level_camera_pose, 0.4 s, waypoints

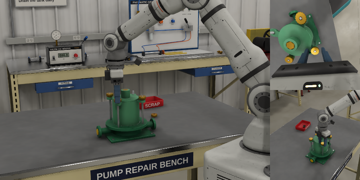R -78 373 1450, 1 100 0, 9 0 -100, 45. Camera 544, -1 23 97, 100 2 0
R480593613501600500509500400045

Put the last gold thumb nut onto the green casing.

R481589613501600500513500401046
